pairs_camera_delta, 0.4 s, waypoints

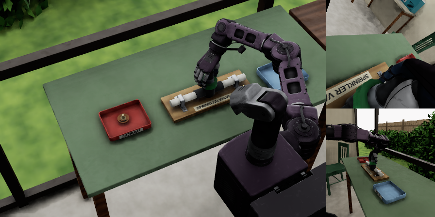R 167 -103 1743, 2 63 78, -67 58 -46, 53, tips 13 6 105, 18 72 105, 3 72 105, -10 69 102, -23 72 92. Base. Camera 1388, -2 -63 -78

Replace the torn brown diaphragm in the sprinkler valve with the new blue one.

position x=-1 y=+0 z=-1 rotation rx=+0.3 ry=+5.9 rz=+7.4 grip=-15 thumb thumb_x=+2 thumb_y=+34 thumb_z=-8 index index_x=-1 index_y=-20 index_z=-2 middle middle_x=+0 middle_y=-12 middle_z=-2 ring ring_x=+0 ring_y=-4 ring_z=+0 little little_x=+0 little_y=-4 little_z=+0 | base forward=+0 left=+0 turn_left=+0.0
